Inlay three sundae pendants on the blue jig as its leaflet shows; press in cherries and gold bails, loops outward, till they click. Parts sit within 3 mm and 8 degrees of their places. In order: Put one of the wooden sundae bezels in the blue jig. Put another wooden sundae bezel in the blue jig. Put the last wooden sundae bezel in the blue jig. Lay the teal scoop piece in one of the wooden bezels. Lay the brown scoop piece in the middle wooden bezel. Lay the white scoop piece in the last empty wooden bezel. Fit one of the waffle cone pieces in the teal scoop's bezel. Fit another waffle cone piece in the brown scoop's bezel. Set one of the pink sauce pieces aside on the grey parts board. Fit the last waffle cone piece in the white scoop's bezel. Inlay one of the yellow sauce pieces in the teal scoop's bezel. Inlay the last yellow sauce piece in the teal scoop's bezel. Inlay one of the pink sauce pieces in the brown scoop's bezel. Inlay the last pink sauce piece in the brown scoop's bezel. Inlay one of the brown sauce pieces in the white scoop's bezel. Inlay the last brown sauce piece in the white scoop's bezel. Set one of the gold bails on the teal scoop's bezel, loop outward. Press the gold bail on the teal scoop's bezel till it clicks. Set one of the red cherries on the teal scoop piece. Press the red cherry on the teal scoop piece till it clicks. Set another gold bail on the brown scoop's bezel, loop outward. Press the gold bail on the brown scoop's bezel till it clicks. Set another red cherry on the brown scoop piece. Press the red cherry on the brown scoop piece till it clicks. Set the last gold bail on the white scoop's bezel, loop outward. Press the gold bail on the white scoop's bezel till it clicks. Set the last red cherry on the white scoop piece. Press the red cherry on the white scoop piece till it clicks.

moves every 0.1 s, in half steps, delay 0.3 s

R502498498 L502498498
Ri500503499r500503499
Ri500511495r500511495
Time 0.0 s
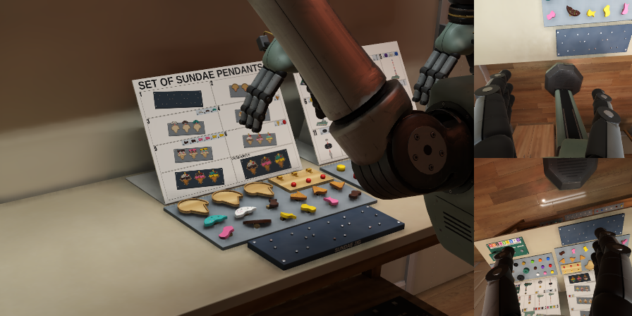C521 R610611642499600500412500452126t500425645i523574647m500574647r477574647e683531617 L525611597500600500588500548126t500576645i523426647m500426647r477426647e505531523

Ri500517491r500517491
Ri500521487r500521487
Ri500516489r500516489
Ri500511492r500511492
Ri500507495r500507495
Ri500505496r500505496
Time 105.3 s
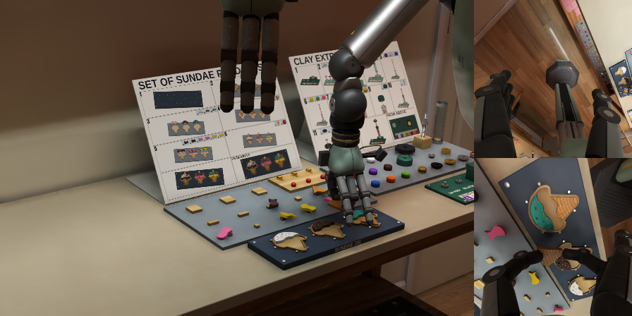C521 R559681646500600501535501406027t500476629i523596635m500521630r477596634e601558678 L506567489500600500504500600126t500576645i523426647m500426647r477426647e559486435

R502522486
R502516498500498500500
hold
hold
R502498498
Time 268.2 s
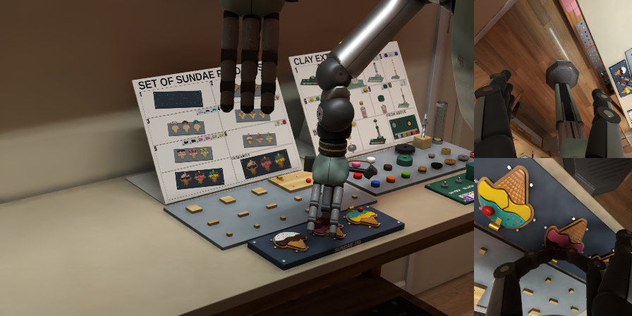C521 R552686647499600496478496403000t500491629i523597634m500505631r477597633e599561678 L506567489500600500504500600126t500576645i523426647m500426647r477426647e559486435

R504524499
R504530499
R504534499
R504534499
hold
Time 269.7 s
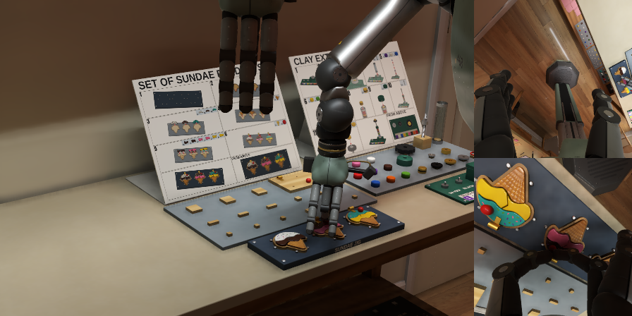C521 R552684647499600496478496402004t500488628i523601631m500510630r477600631e599560678 L505567489500600500504500600126t500576645i523426647m500426647r477426647e559486435

R496492511500504500500
R491494528500508500500
R483496554500516500500
R476498575500524500500
R468498595500530500500
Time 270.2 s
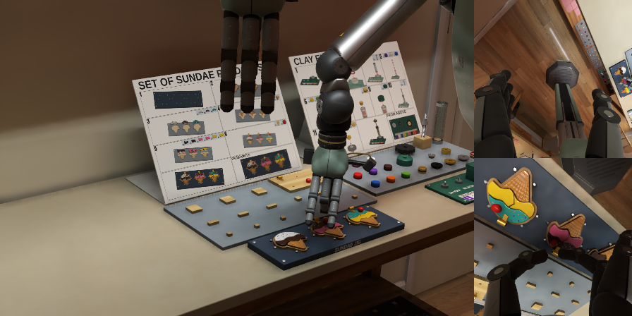C521 R551681650499600496475496403015t500483629i523602630m500516631r477603629e600558678 L506567489500600500504500600126t500576645i523426647m500426647r477426647e559486435

R462498610500534500500
R463500612500536500500
R461500614500536500500
R461498612500534502500
R462496610502534502500e457530495
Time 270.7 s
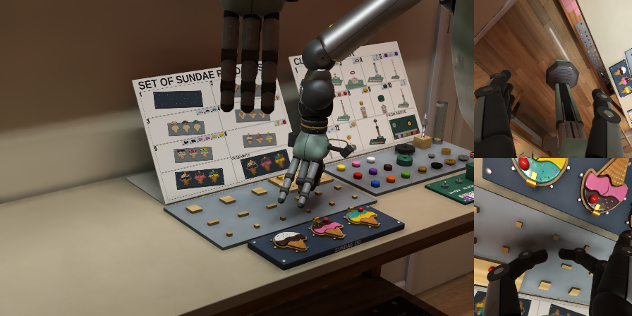C521 R542681676498600496448496415015t500483629i523601630m500516631r477603629e599559678 L506567489500600500504500600126t500576645i523426647m500426647r477426647e559486435

R467498603502532500500e448536491
R464496598502530502500
R477502569502522500500
R487504541502512500500
R496506521502506500500
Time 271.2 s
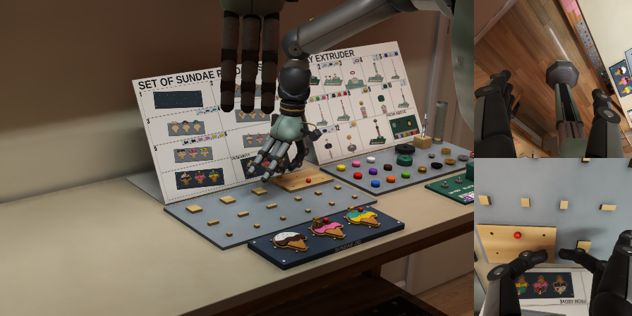C521 R531681705496600496425495434015t500483629i523601630m500516631r477603629e588568676 L506567489500600500504500600126t500576645i523426647m500426647r477426647e559487434

R501506506
hold
hold
hold
hold
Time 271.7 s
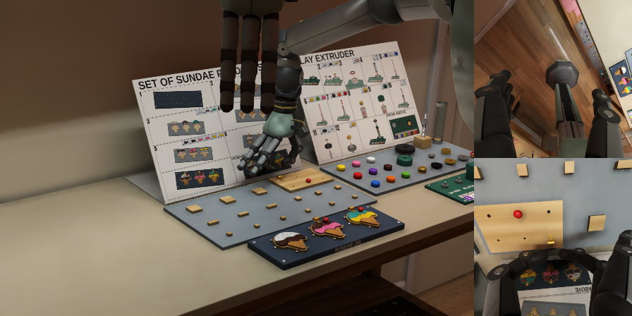C521 R529683711496600497421495439015t500483629i523601630m500516631r477603629e583572674 L506567489500600500504500600126t500576645i523426647m500426647r477426647e559487434

R504514497500504502500
R506528497498506502500
R505526495
R502516498500502500500
R502510498
R502504498
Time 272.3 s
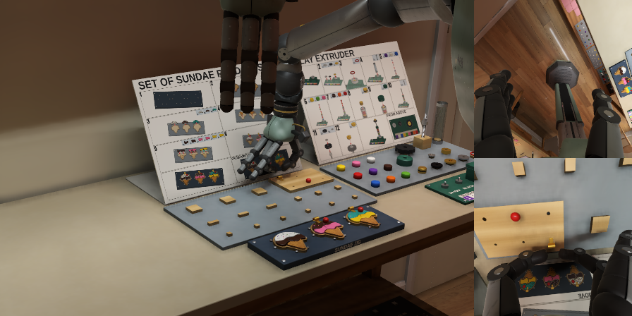C521 R529687711495600497420494441015t500483629i523601630m500516631r477603629e582574673 L506567489500600500504500600126t500576645i523426647m500426647r477426647e559487434

R504500497
hold
hold
Rt500503500m500498500
Rt500506500m500495500
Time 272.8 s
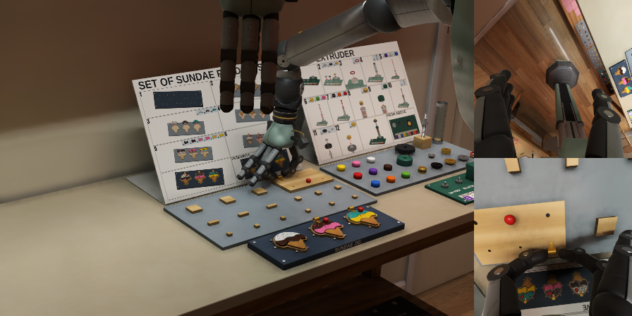C521 R529689711496600497419494441015t500483629i523601630m500516631r477603629e581575673 L506567489500600500504500600126t500576645i523426647m500426647r477426647e559487434

Rm500495500
Rm500495500
Rt500499500i500501499m500498499
Rt500500499i500499501m500497498r500498502
Ri500497502r500496503
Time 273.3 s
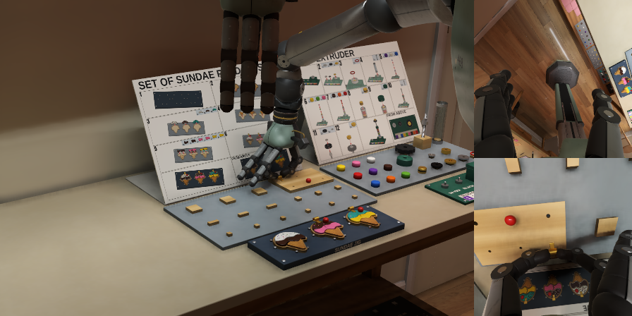C521 R529689711496600497419495441008t500487629i523601630m500513631r477603629e581575673 L506567489500600500504500600126t500576645i523426647m500426647r477426647e559487434

Rt500502498i500497503m500496498r500495504
Ri500497502r500496503
Rt500502499i500495504r500494504
Rr500494504
Ri500495503r500495504
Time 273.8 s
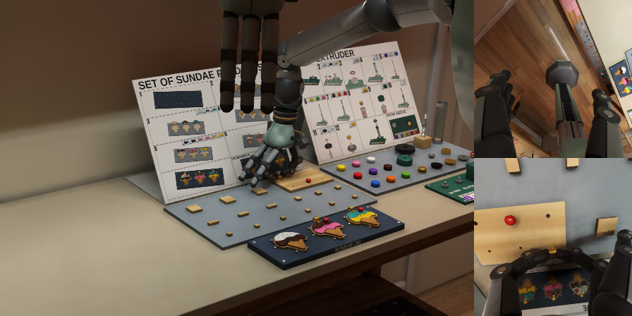C521 R529689711496600497419494441007t500486628i523598633m500511631r477598633e581575673 L506567489500600500504500600126t500576645i523426647m500426647r477426647e559487434

hold
hold
hold
hold
R502492498
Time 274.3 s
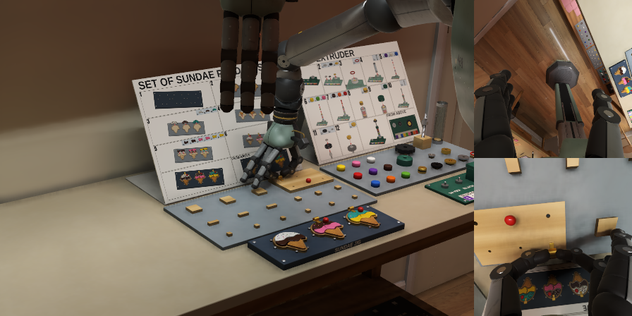C521 R529689711496600497419494441007t500486629i523591637m500511631r477592638e581575673 L506567489500600500504500600126t500576645i523426647m500426647r477426647e559487434

R502486498
R504480497
R504474497
R502472498
R502474498
R502484498
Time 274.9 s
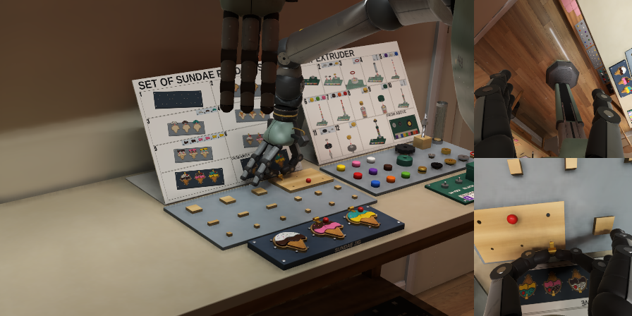C521 R529687711496600497419495441006t500487629i523591637m500511630r477591638e582574673 L506567489500600500504500600126t500576645i523426647m500426647r477426647e559487434

hold
hold
hold
R502492498
R501488494
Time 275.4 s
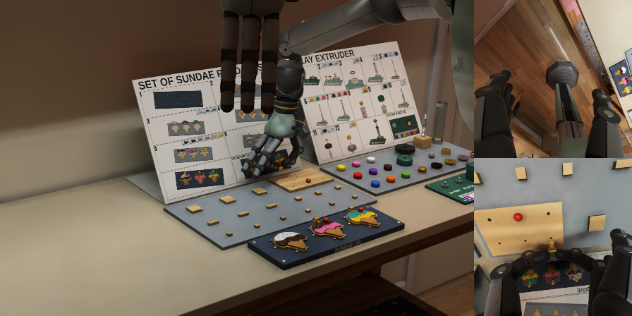C521 R529683711496600497419494441006t500487629i523591637m500511630r477591638e584571674 L506567489500600500504500600126t500576645i523426647m500426647r477426647e559487434

R501488480
R501490457
R499494425
R496496397500498500500
R495498379
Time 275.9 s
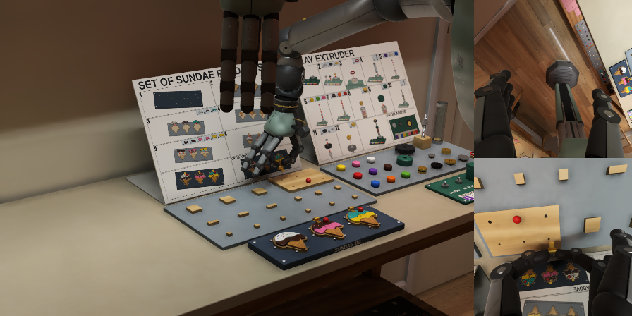C521 R529681706495600497419494441006t500487629i523591637m500511630r477591638e587569675 L506567489500600500504500600126t500576645i523426647m500426647r477426647e559487434

R496498369500498500500
R495498363
R493498363500498500500
R493498363
R495498365498498500500e470522491
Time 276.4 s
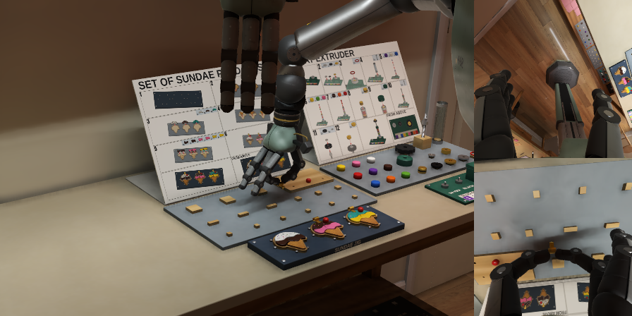C521 R528681674495600497420495440006t500487629i523591637m500511630r477591638e592565677 L506567489500600500504500600126t500576645i523426647m500426647r477426647e559487435

R494498373498498500500t500502499i500499501m500498500
R495498387500498500500
R498506417
R499510447
R501512471
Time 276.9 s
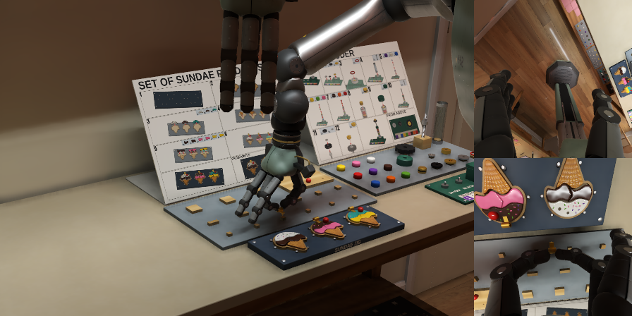C521 R526681642495600497421494439006t500487629i523591638m500511631r477591638e587570675 L506567489500600500504500600126t500576645i523426647m500426647r477426647e559486435

R503510491
R502506500
hold
hold
hold
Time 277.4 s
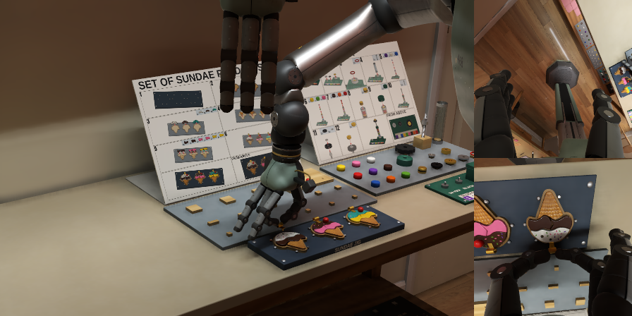C521 R526684632496600497421495439006t500487629i523591638m500511631r477591638e581576673 L506567489500600500504500600126t500576645i523426647m500426647r477426647e559486435

R504500497
R506502497500502500500
R506504497
R502504498
R500504500
R500502500
R502502500t500502499m500497498
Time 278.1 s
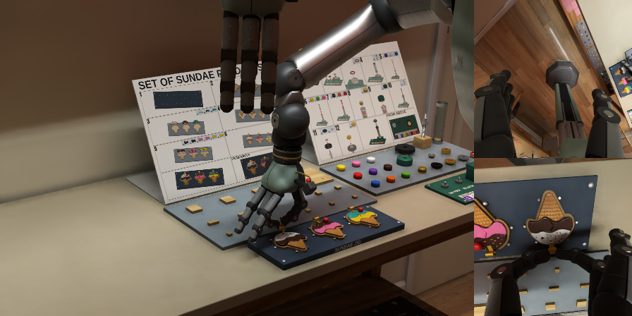C521 R526685632496600497420495440006t500487629i523591638m500511631r477591638e581576672 L506567489500600500504500600126t500576645i523426647m500426647r477426647e559486435

R502502500
hold
R502500498
hold
hold
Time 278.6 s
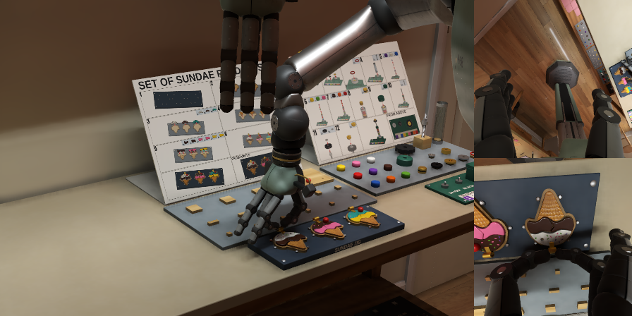C521 R526686632496600497421495440006t500487629i523591638m500511631r477591638e581577672 L506567489500600500504500600126t500576645i523426647m500426647r477426647e559486435

R500498498500498502500
R499498496500496502500t500501500m500498499
Rm500499500
Rt500499500m500501500
hold
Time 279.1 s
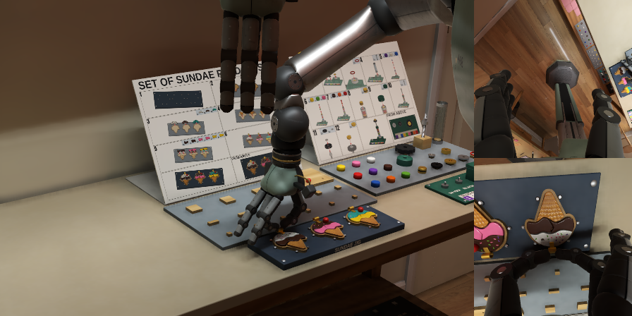C521 R526686632495600497421494439006t500487629i523591638m500511631r477591638e581577672 L506567489500600500504500600126t500576645i523426647m500426647r477426647e559486435

Rt500498500m500502500
Rt500497500i500505497m500504500r500505497
Rt500498500i500508494m500503500r500508494
Ri500509493r500508493
R502496500i500507494r500506495
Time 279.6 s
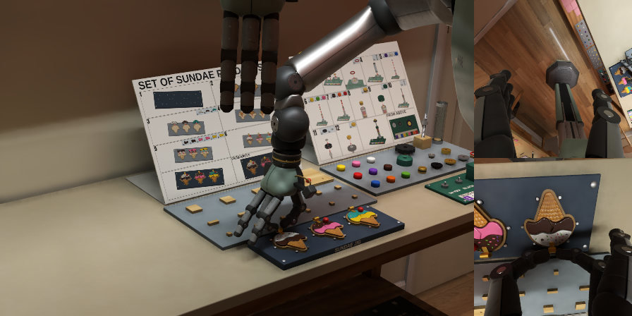C521 R526686632495600497422494438008t500486629i523591638m500512631r477592638e581577672 L506567489500600500504500600126t500576645i523426647m500426647r477426647e559486435

R502490500r500504496
R502484498i500503498r500503497
R502480498
R502480500
R502486500
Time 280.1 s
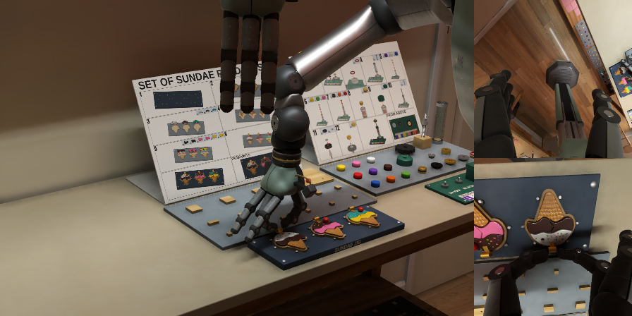C521 R526685632495600497422494438012t500484629i523601630m500514631r477601631e582576672 L506567489500600500504500600126t500576645i523426647m500426647r477426647e559486435

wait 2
Rt500502500m500498499
Rt500505500m500495499
Rm500495500
Rt500504500m500495500
Rt500504500m500495500
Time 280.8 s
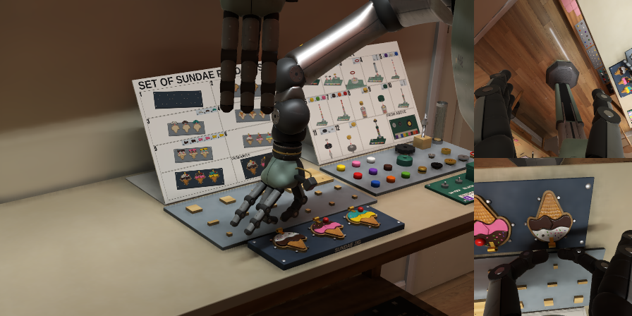C521 R526682632495600497422494438011t500485629i523602629m500514631r477602629e582575673 L506567489500600500504500600126t500576645i523426647m500426647r477426647e559486435

Rm500495500
Rt500504500m500496500
Rt500504500
Rt500500499i500499501m500498499r500499501
Rt500500499i500498501m500497499r500498502
